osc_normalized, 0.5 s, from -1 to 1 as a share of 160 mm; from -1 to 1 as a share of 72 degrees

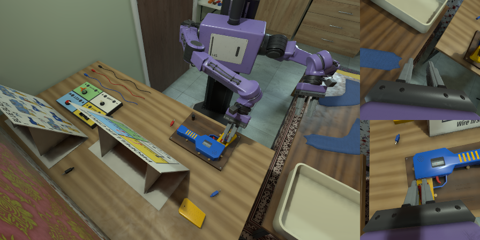R 630 123 66, 58 -15 -80, -27 -96 -1, 13. L 440 402 135, 61 9 -79, 15 -99 0, 36. Base. Camera 1100 77 707, -59 -21 -78, -35 94 1

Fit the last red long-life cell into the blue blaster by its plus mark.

[0.002, 0.001, -0.053, 0.000, 0.000, 0.000, 0.80, 0.000, 0.000, 0.000, 0.000, 0.000, 0.000, 0.23, 0.000, 0.000, 0.000]
